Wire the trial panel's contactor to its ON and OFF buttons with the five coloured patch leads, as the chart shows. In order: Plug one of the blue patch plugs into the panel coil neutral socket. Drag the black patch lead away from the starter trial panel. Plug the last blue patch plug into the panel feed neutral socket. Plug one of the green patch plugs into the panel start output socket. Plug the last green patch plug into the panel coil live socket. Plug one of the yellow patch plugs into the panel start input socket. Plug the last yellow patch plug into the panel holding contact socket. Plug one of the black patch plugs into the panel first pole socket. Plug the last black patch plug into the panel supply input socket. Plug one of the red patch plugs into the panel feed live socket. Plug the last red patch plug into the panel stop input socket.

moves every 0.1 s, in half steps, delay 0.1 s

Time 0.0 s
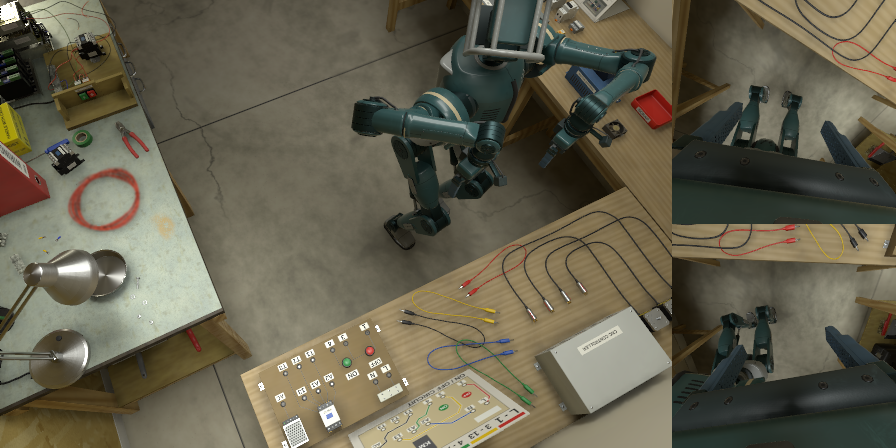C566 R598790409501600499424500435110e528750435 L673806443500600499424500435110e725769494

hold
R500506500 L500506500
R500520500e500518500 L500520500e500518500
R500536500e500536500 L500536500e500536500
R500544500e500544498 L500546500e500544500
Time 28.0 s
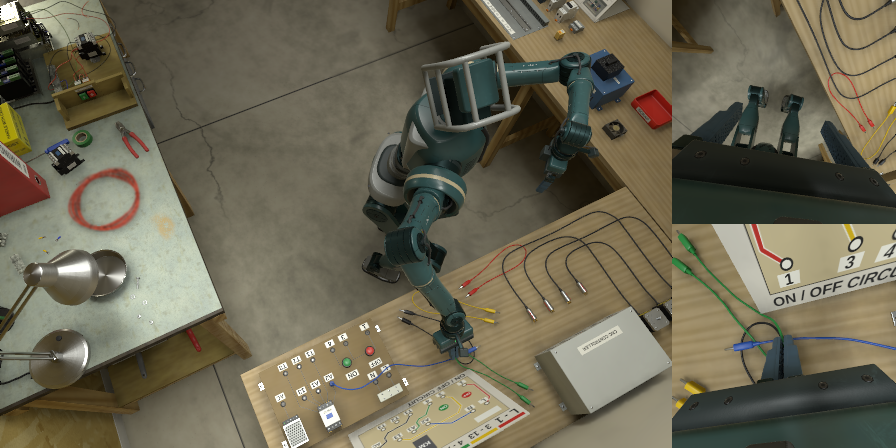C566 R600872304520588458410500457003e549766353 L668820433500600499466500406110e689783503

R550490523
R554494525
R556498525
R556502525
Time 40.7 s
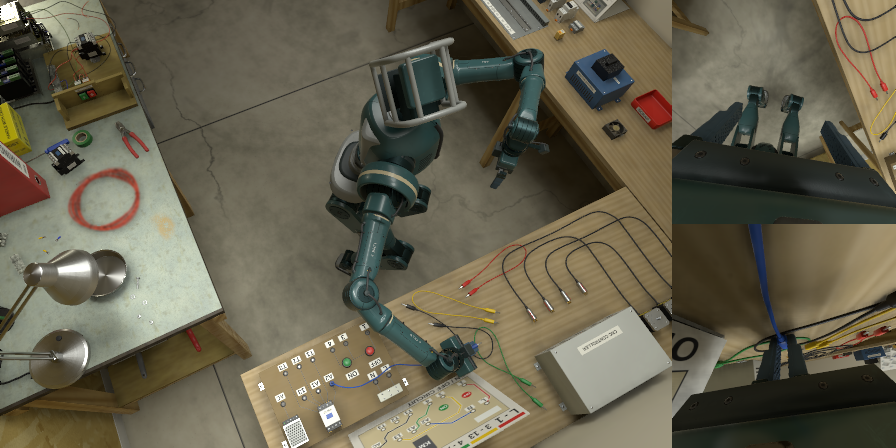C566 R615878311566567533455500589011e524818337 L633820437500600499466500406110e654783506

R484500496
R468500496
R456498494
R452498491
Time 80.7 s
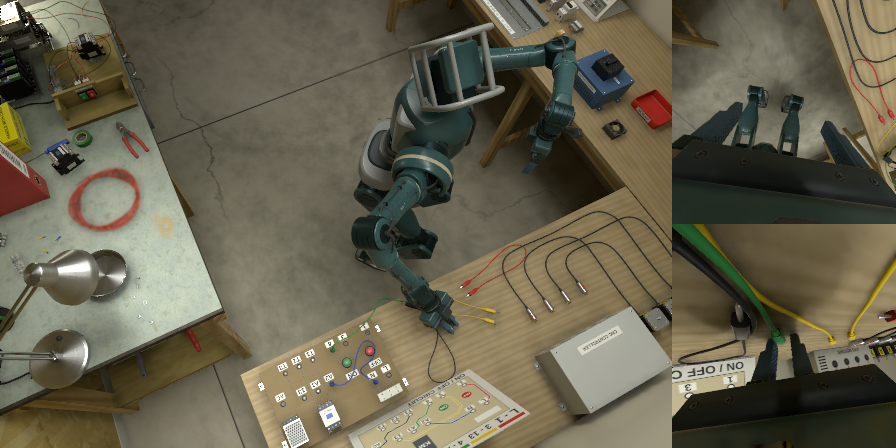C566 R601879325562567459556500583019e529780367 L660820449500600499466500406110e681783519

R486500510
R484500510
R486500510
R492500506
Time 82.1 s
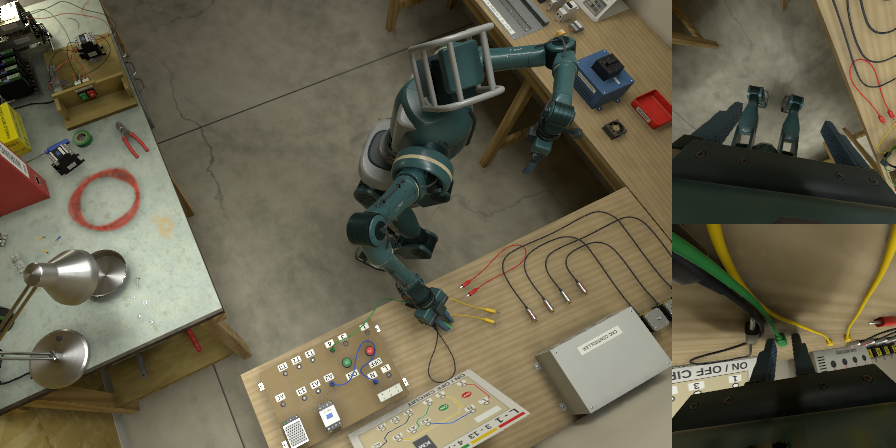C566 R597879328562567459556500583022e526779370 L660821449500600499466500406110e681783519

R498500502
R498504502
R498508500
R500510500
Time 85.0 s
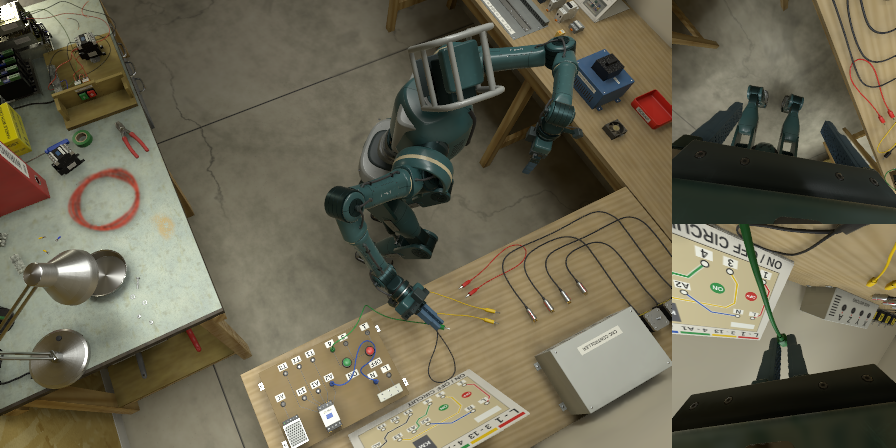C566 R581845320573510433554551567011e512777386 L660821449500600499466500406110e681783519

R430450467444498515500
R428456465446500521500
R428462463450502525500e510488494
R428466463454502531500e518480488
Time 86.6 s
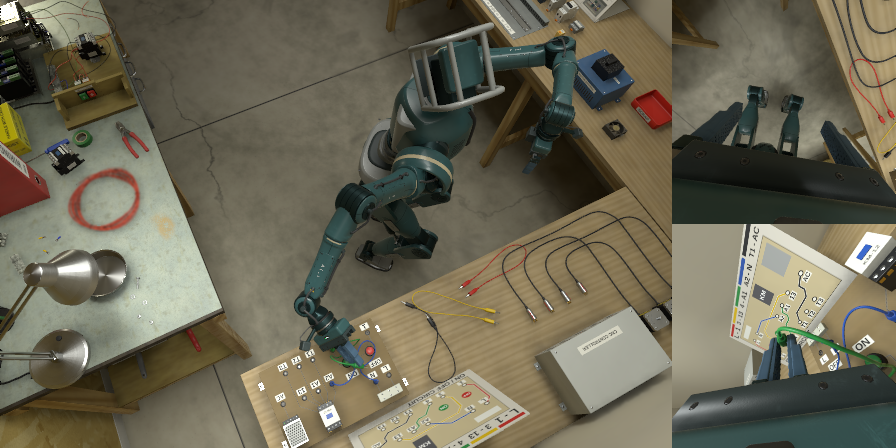C566 R520831291560537430437576486011e519770384 L660821449500600499466500406110e681783519

R432520467495502558500
R430524467497502558500
R432532467497502558500
R440550471501500556500
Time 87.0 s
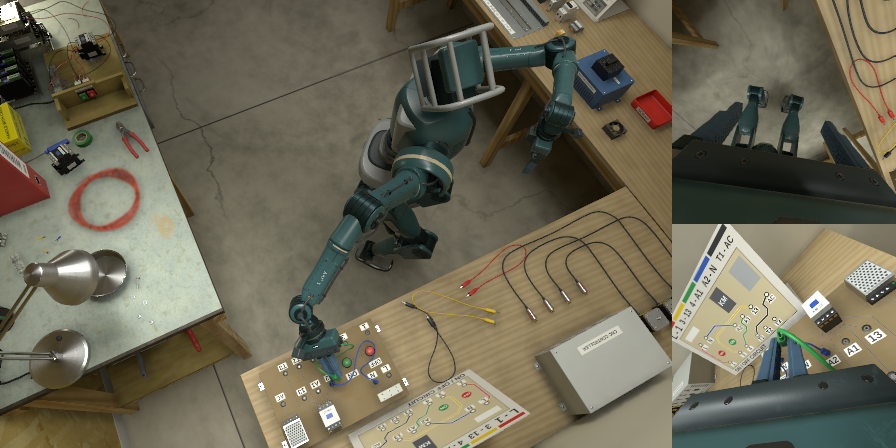C566 R505836284538558428410541485011e524770378 L660821449500600499466500406110e681783519

R448566475505498550500
R460578482508498542500
R474580490508498532500
R486568494506498520500
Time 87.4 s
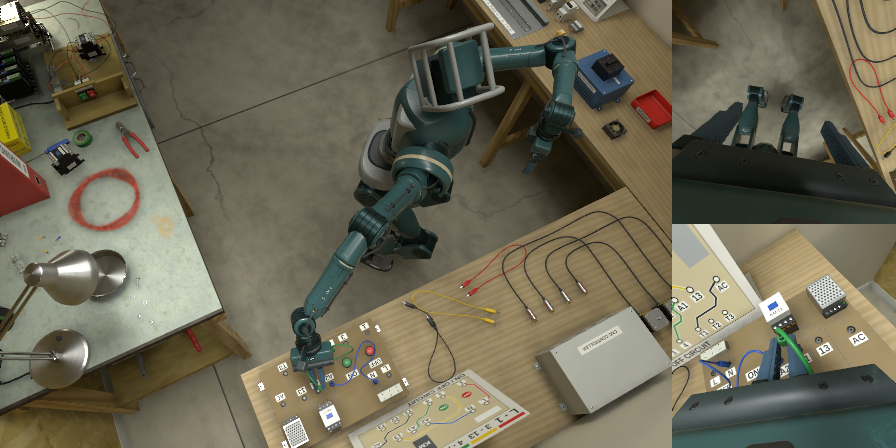C566 R495851279516571431402507484011e527777370 L660821449500600499466500406110e681783519

R494552498506500510500
R498532500504500506500
R500516500
R500506500
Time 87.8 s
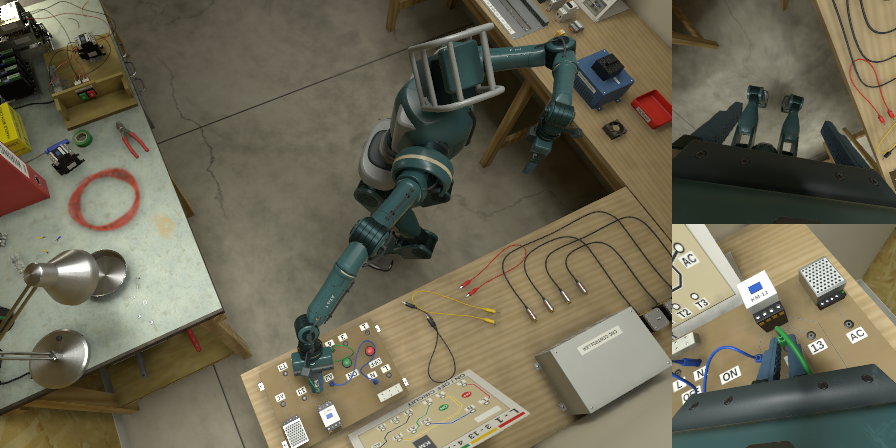C566 R493861278511574434401499483011e528783366 L660821449500600499466500406110e681783519

hold
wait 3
R500506502
R500512502
R502514500
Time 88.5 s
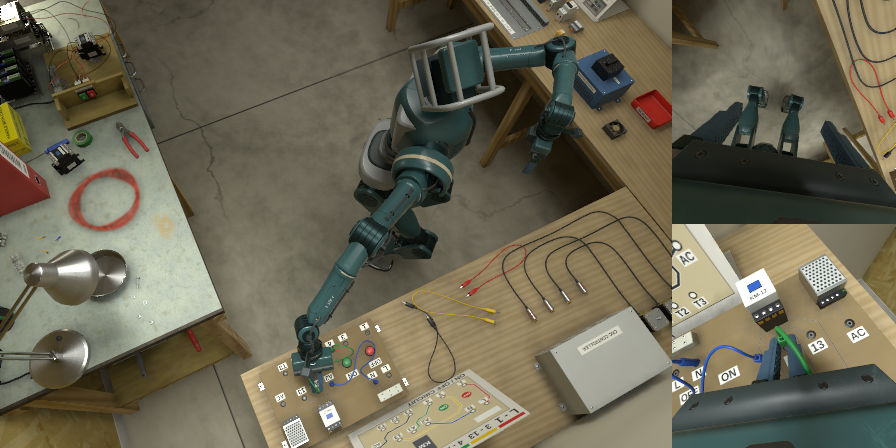C566 R493862278511574434401500483011e527784366 L660821449500600499466500406110e681783519

R502512500
R500512500
R500514500
R500514500
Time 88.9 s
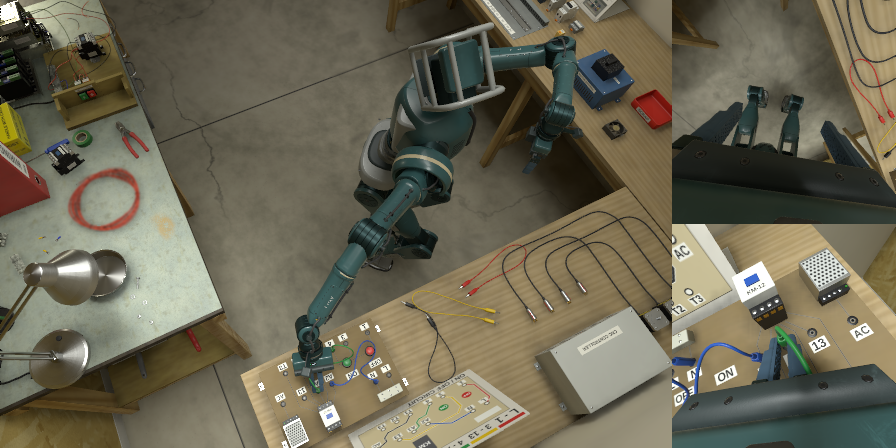C566 R493864278511574434401500483011e527785366 L660821450500600499466500406110e681783519

hold
hold
hold
R502512498
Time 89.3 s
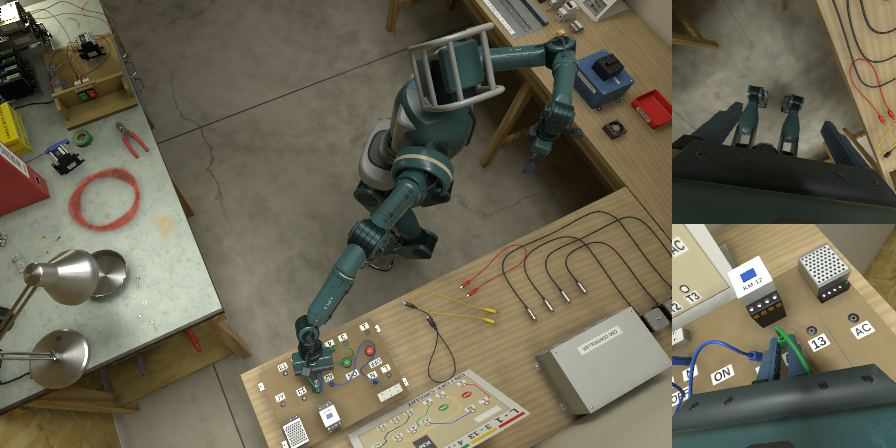C566 R493865279511574434401500483011e527786366 L660821450500600499466500406110e681783519

R502524498
R502530498
R502530498
R502532496
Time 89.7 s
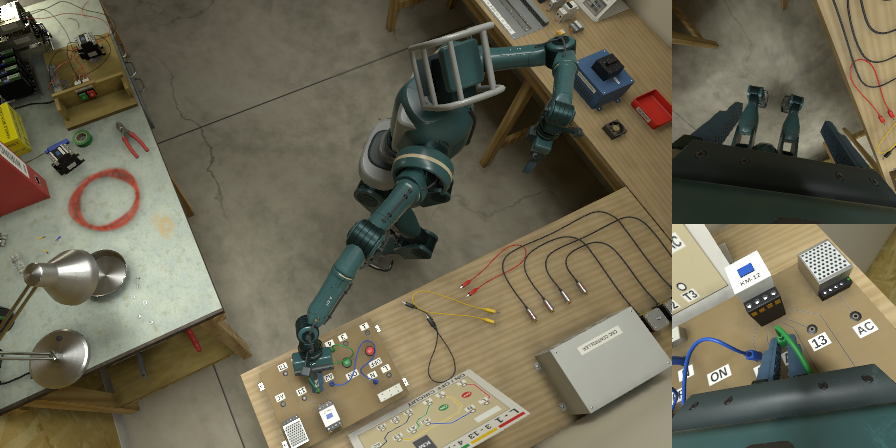C566 R493868279511573433401500483011e526788366 L660821450500600499466499406110e681783519

hold
hold
R502510498
R502500498
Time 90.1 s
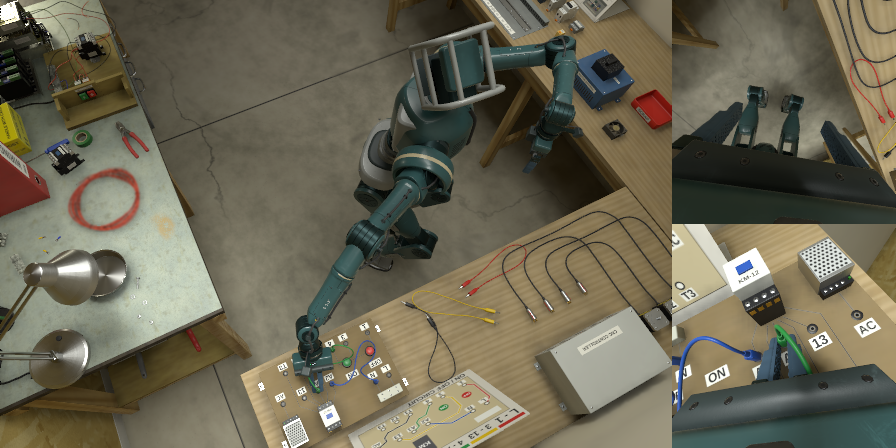C566 R493868279511573433401500483011e526789366 L660821450500600499466499406110e681783519

R502498498
hold
hold
R500498498500500500515
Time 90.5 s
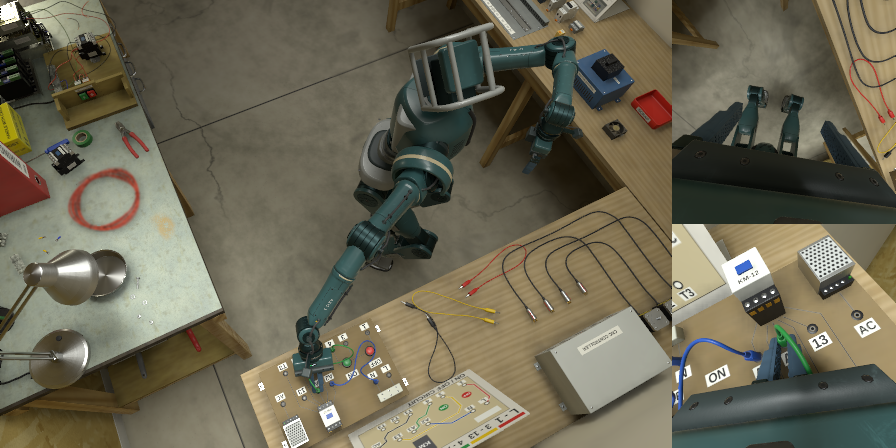C566 R493868279511574434401500483011e526788365 L660820449500600499466500406110e681783519

hold
hold
hold
R500492504500500498500
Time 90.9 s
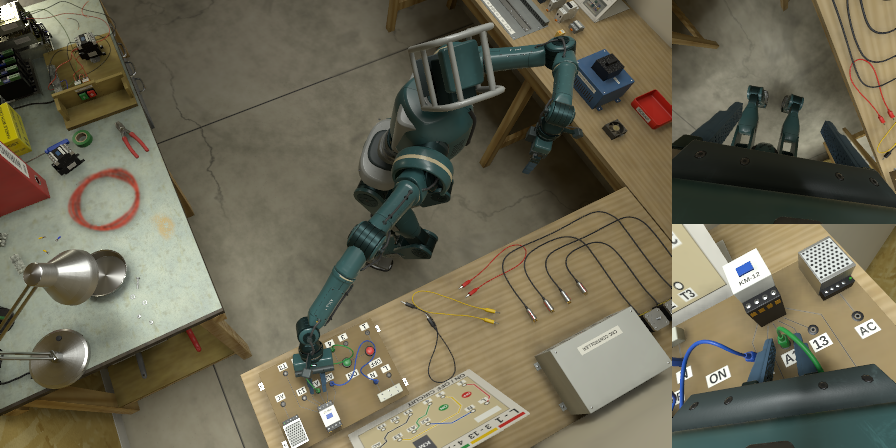C566 R493868278511574434401500483026e527788365 L660820449500600499466500406110e681783519

R498480508500498496500
R500460518500496494500
R502438528500496488500
R512420538500496478500
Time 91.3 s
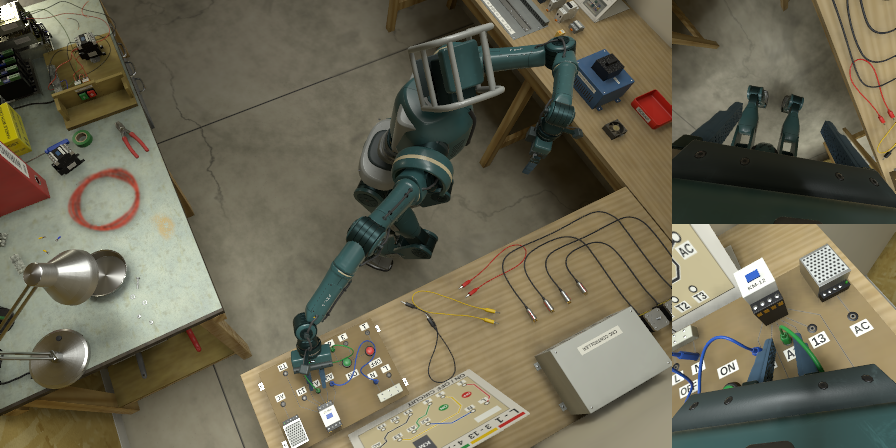C566 R493861281515574434402503482026e526784367 L660820449500600500466500406110e681783519

R526410544502494470500
R543414548504494460500
R563428547505494452500
R578446543507494446500
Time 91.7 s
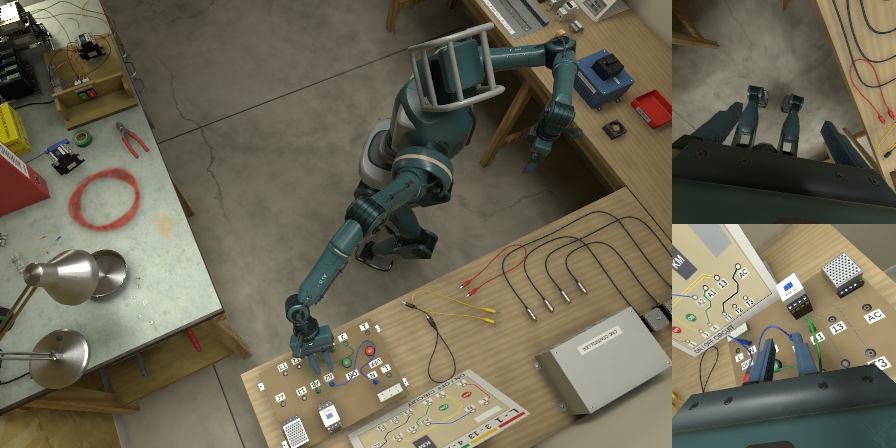C566 R501843291535569436407528478026e525772375 L660821449500600500466500406110e681783519

R586462539511496442500
R590472537513496440500
R592478535513496440500
R588482533515496440500
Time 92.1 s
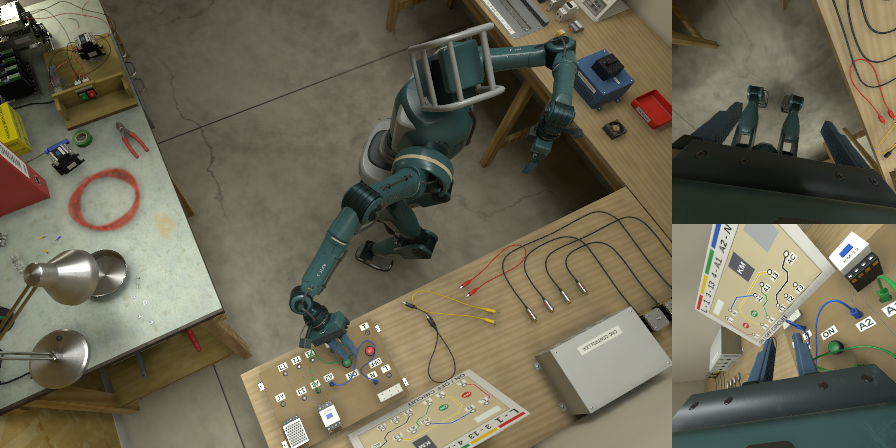C566 R522834300566548443432571480026e522767383 L660821449500600500466500406110e681783519

R586484531517498442500
R586486529519498444500
R586490531523498444500e492508502
R584498531527498446500
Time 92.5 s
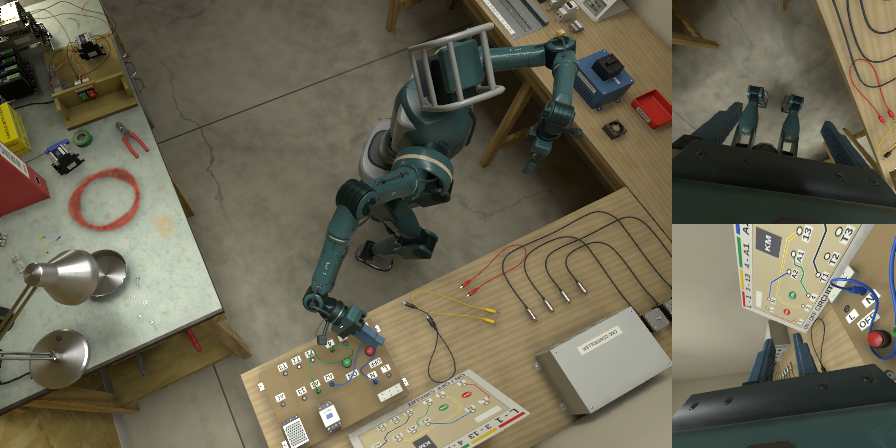C566 R542831307583522449470595492026e519768385 L660821449500600500466500406110e681783519

R586506531531500452500
R588514533536500456500
R588522533542500458500
R592528533546502465500
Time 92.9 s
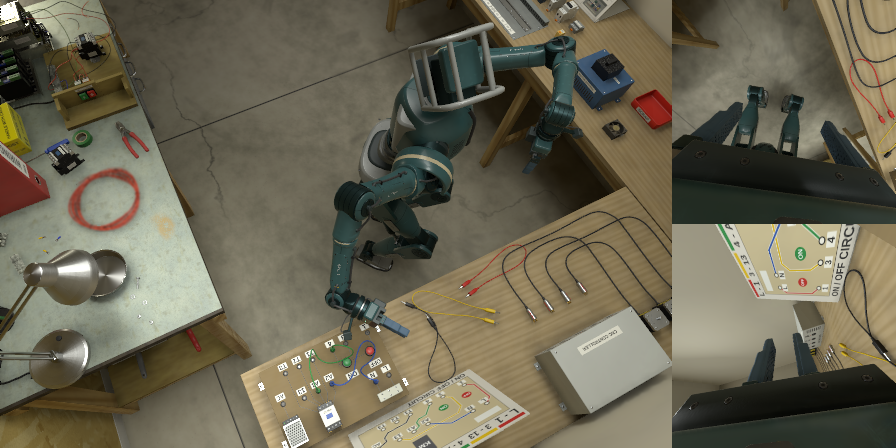C566 R559833313587507452501599515026e518770385 L660820450500600499466500406110e681783519

R594532533548502471500
R596536535552502477500
R598538535556504481500
R598540535556504487500
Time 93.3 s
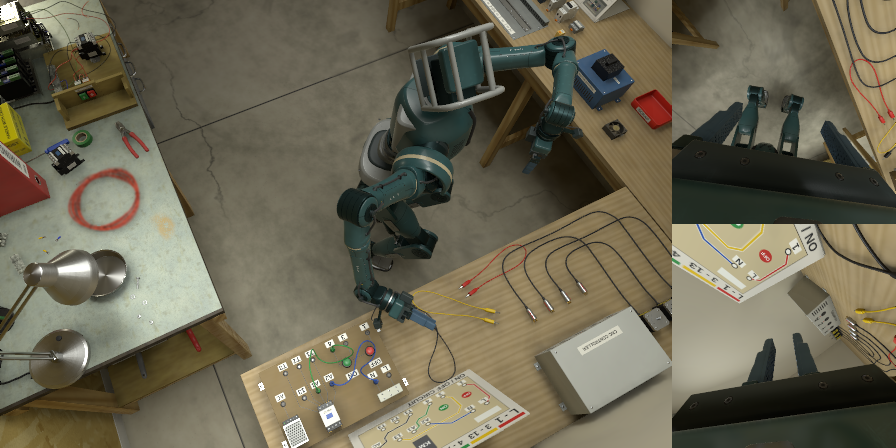C566 R583842322587507451524580555026e521771380 L660820449500600500466500406110e681783519

R600542535558502493500
R598546535558502499500
R596550535558502503500
R594554533558502507500
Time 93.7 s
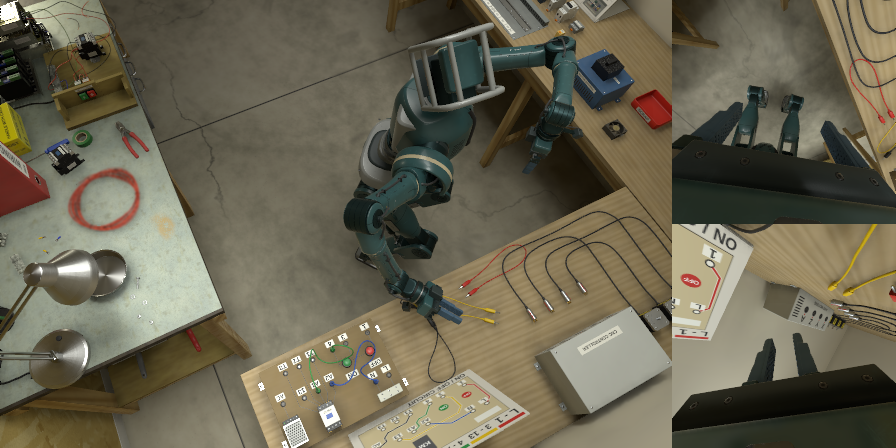C566 R605852330586526457528547584026e525774374 L660821449500600499466500406110e681783519

R588558533556502511500
R580558531552502513500
R568558525546500513500
R554552519538500512500
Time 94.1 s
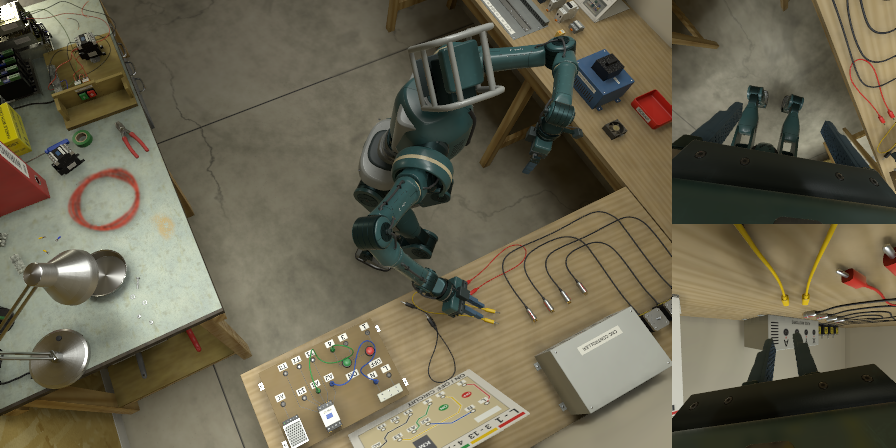C566 R623865336583548470527513595026e531781365 L660821449500600499466500406110e681783519

R538542512528500512500
R524530508516498508500
R514518504508498504500
R506508500
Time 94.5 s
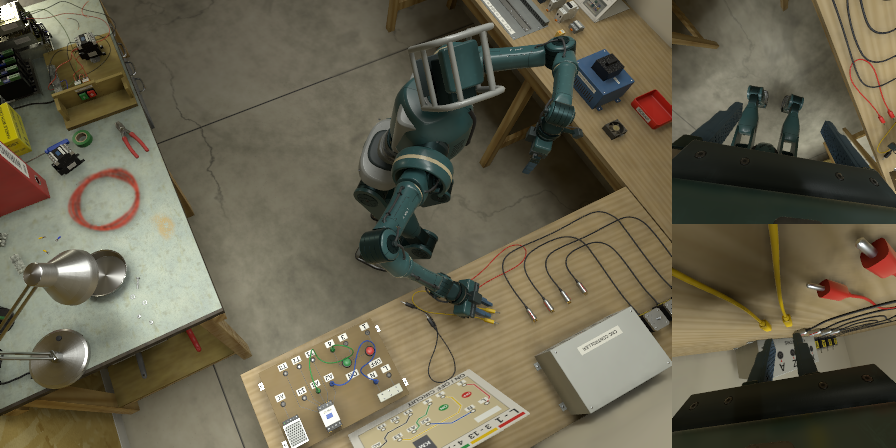C566 R629872338580557479526500597026e535786360 L660821449500600499466500406110e681783519

R502502500500500502500
R500500500
hold
hold
hold
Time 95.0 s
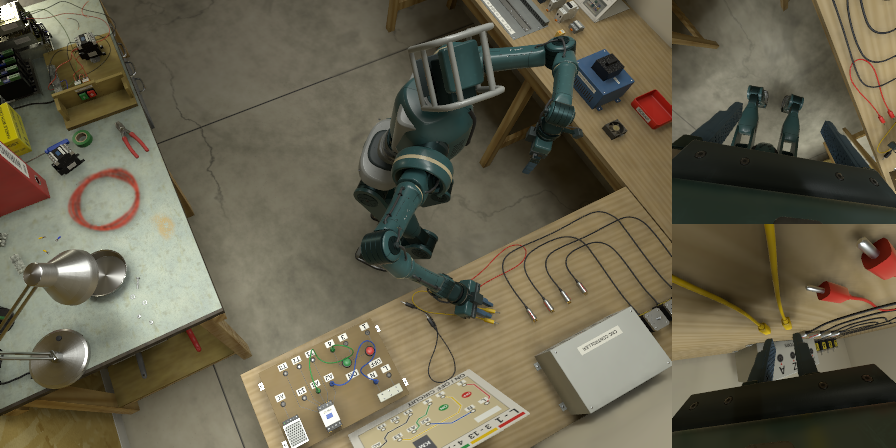C566 R630873338579557479526500597026e536786360 L660821449500600499466500406110e681783519

R500500500500498500500
R502504502500496500500
R504506504500496500500
R504506506500496500500
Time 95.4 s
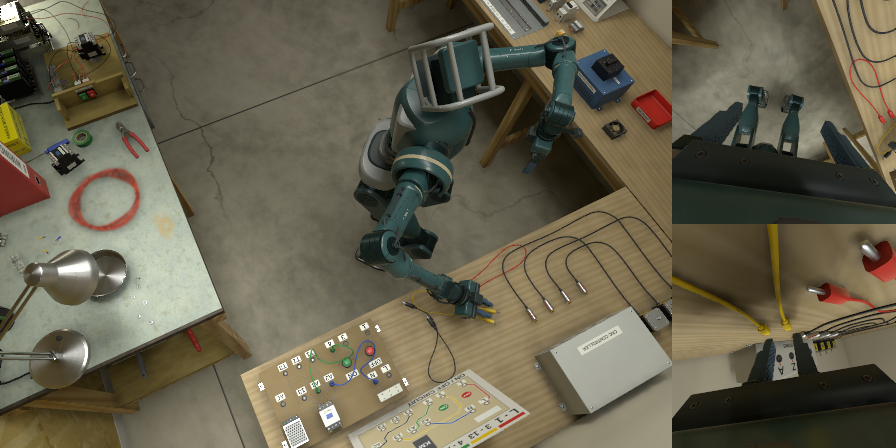C566 R630873338580557480524500597026e535787360 L660821449500600499466500406110e681783519

R504508504500496500500
R504508502
R504510500
R506510500
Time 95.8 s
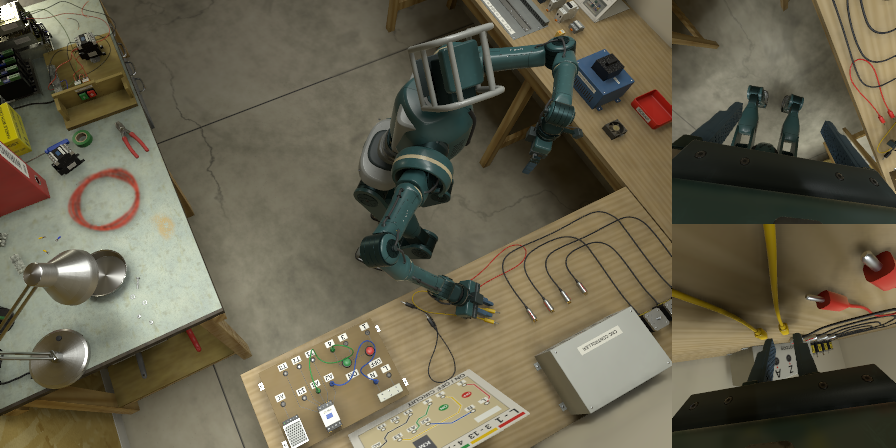C566 R631875339580557482522500598026e535789359 L660821449500600499466500406110e681783519

R506510500
R504510500
R504508500
R506508500
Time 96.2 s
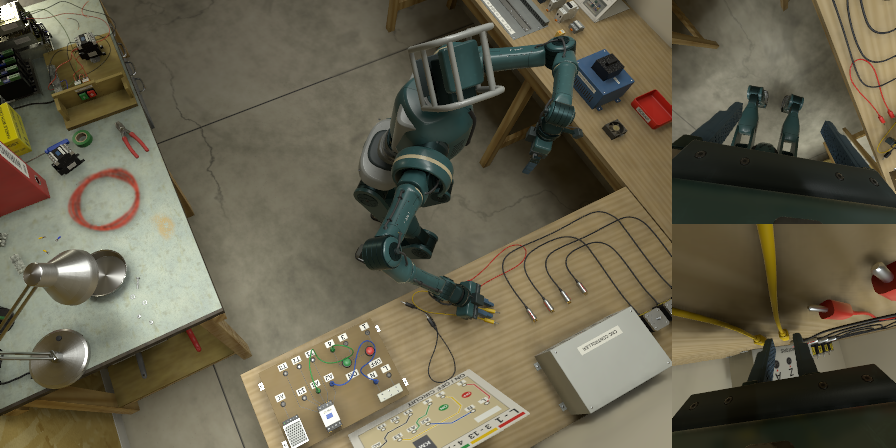C566 R632877339580557482522500598026e537791358 L660821449500600499466500406110e681783519

R506510500
R504512500
R504510500
R500500500
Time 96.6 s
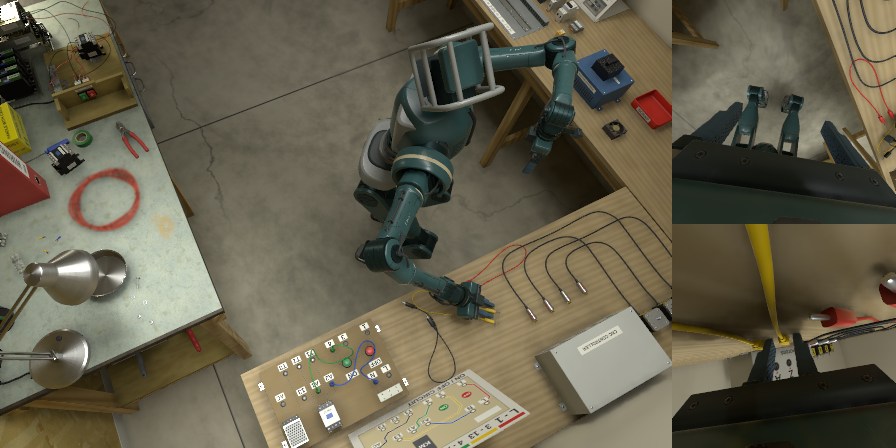C566 R633879339580557482522500598026e538792357 L660820450500600499465500406110e681783519

hold
hold
hold
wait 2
R500500500500500500474
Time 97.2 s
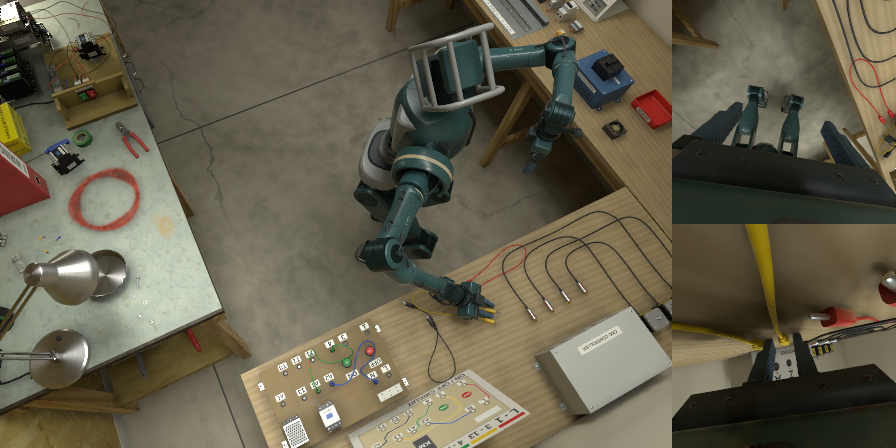C566 R633879339580557482522500598026e538792357 L660821449500600499466500406110e681783519

hold
hold
hold
hold
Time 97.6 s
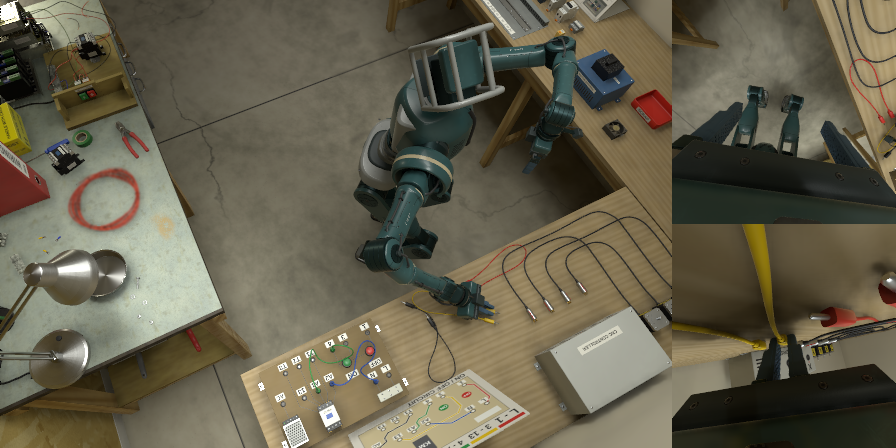C566 R633879339580557482522500598011e538792357 L660821449500600499466500406110e681783519

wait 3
R494488498496502496500
R488472496490502492500
R474452494482502488500
R462434490472502482500
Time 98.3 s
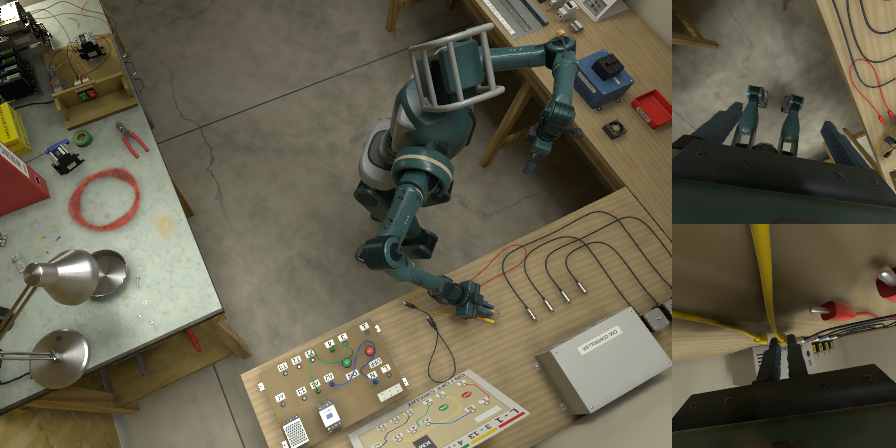C566 R631876339581554479523503597011e537790358 L660821449500600500466500406110e681783519

R448422485462502478500
R436418485454502477500
R426422483448500481500
R418428481446500483500
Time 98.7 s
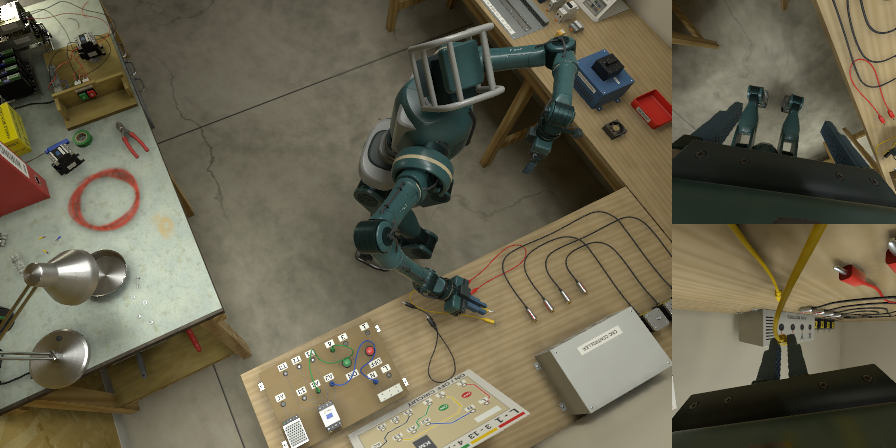C566 R618857336588530464527530591011e528777369 L660821449500600500466500406110e681783519

R412436479446502487500
R408442477444504493500
R404448477442508499500
R404456477446510507500
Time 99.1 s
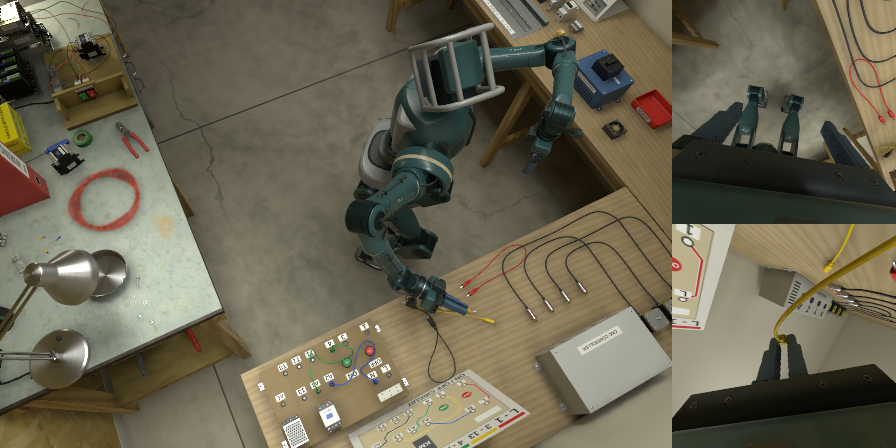C566 R598843331589507455531563571011e523771378 L660821449500600500466500406110e681783519

R404464477450510515500
R406470477452512523500
R408478477456512532500
R412486479460512538500e514466522
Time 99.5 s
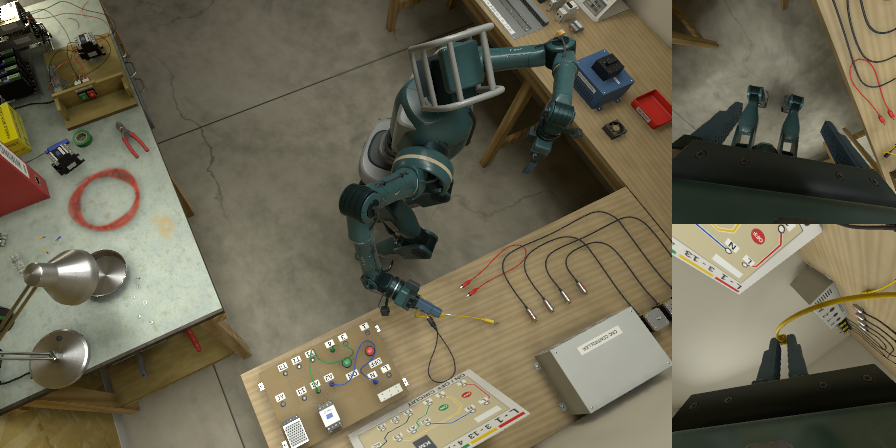C566 R579836327585500448526587543011e521767384 L660821449500600500466500406110e681783519

R418492481466512544500e544458500
R424496481471512548500e568456481
R428498481475510550500e580462469
R430502481479510552500e584474463
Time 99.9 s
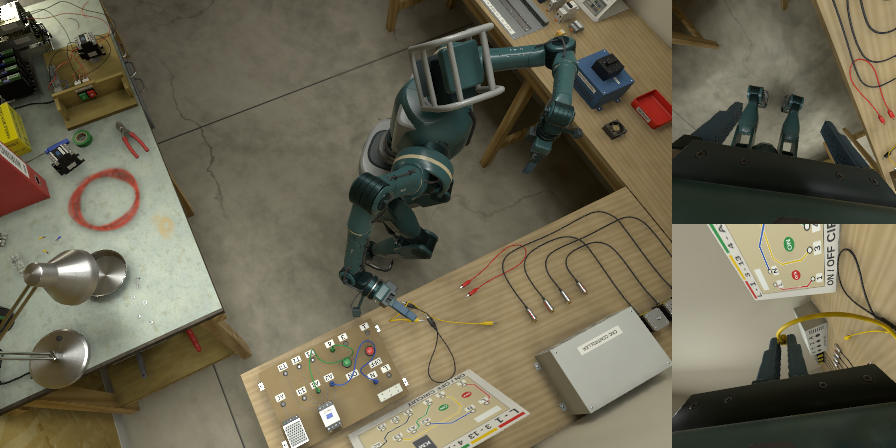C566 R560833323579512439497599516011e530759385 L660820449500600499466500406110e681783519

R430504481483508554500e590484459
R432504483487508554500e591498455
R434504483489508556500e582504461
R434506485491506556500e576512463
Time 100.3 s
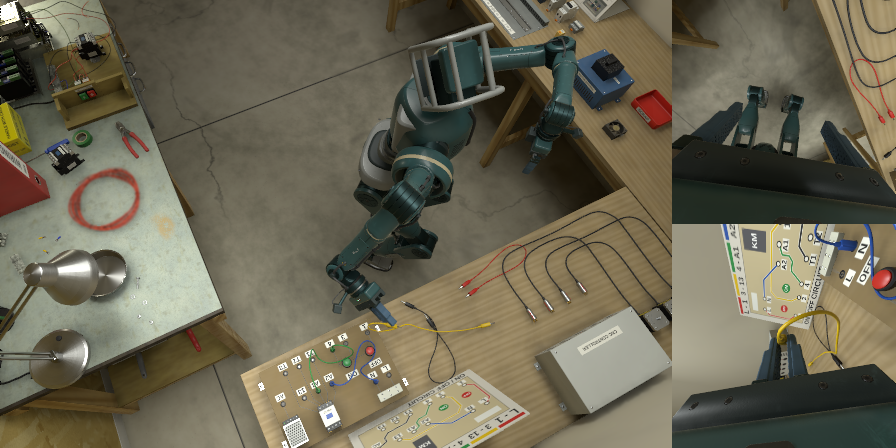C566 R543834319563536432453588504011e554756374 L660821449500600499466500406110e681783519

R434508485495506556500e562514471
R436512483497506556500e548510481
R438518485501506556500e542510484
R440528487507504556500e542516482
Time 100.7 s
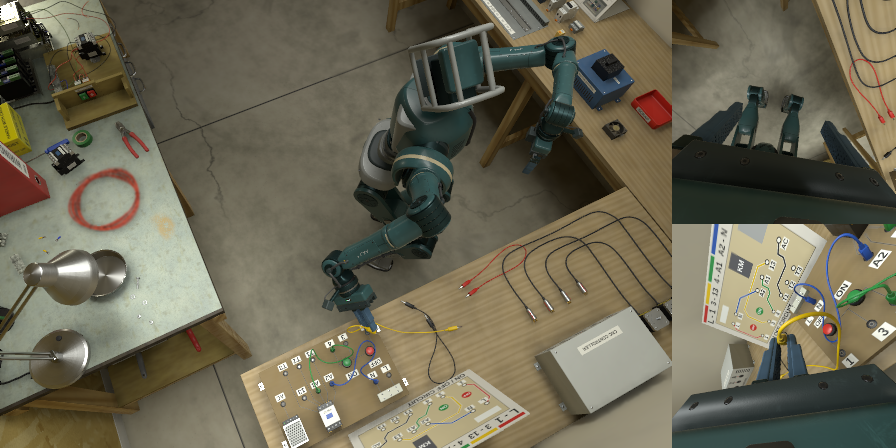C566 R529836315540557428420560504011e565759368 L660820449500600499466500406110e681783519

R446546487511504556500e540526476
R454560491515502552500e538532472
R466570494517502546500
R476574498520502540500
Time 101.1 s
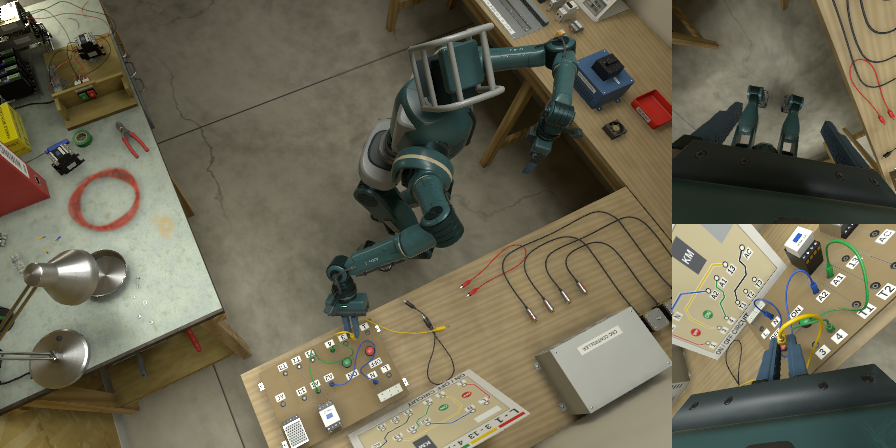C566 R518845313514573433404527509011e571763364 L660820449500600499466500406110e681783519

R486564500516502530500
R492552500510502520500
R498532500506502510500
R500516500502502504500
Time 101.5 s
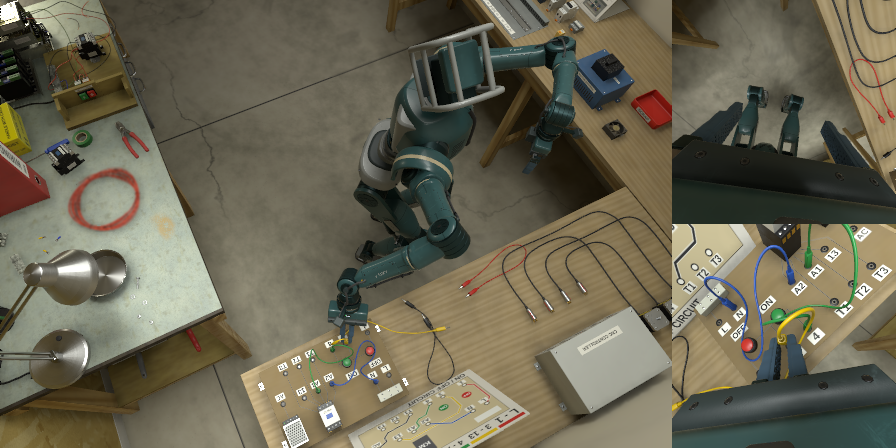C566 R514859313495581442401502512011e575770360 L660821449500600499466500406110e681783519

hold
R500502500
hold
R500500500
hold
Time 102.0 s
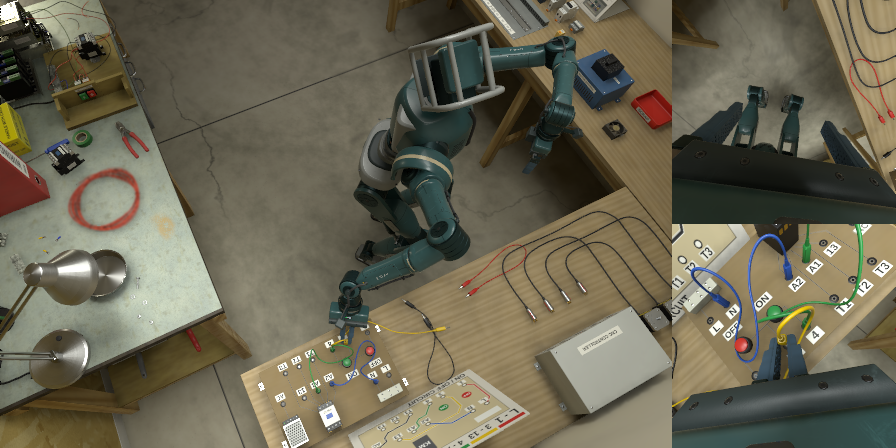C566 R514861313493582443401500513011e576770359 L660821449500600499466500406110e681783519

hold
R500506504
R500512508
R500514506
R500514502e502510494
R500514500
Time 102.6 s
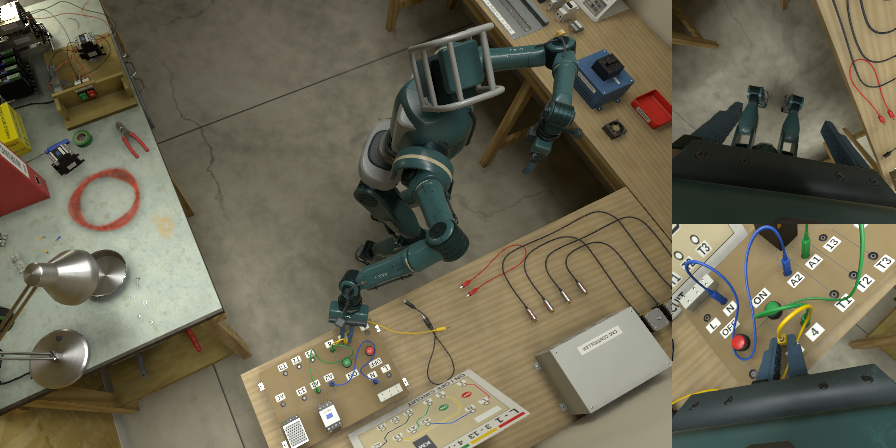C566 R514864314493582443401501513011e575772358 L660821449500600499466500406110e681784519

R502512498
R500508500
hold
R500504500502500500500
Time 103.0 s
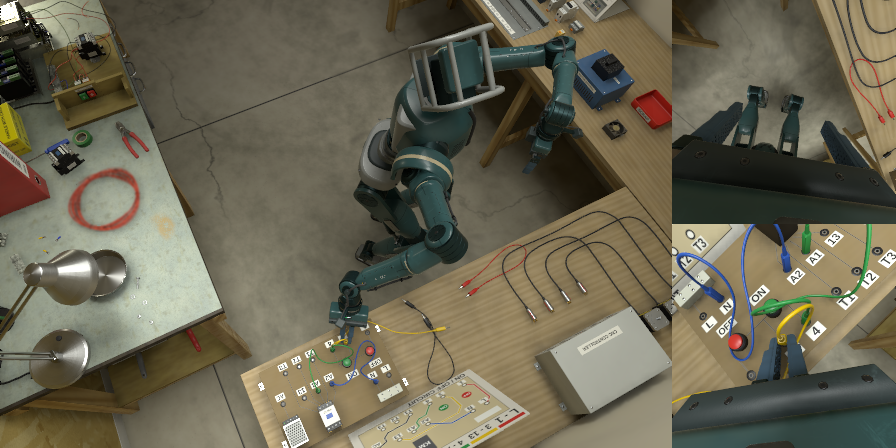C566 R514865314493582442401500513011e575773358 L660820450500600499466500406110e681784519

hold
hold
R500514500
R500524500
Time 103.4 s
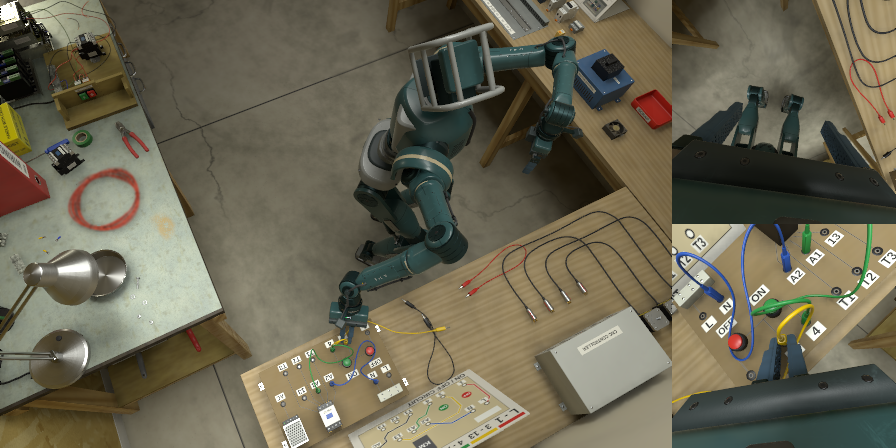C566 R514865314493582443401500513011e575773358 L660821450500600499466500406110e681784519

R500530500
R500530500
R500530502
hold
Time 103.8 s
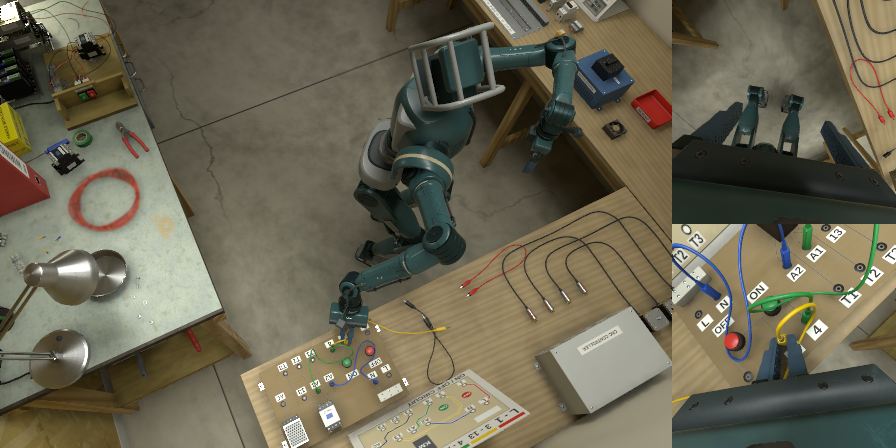C566 R515869313493581442401500512011e573774357 L660821450500600499466499406110e681784519

hold
R500510502
R500498502
R500496502
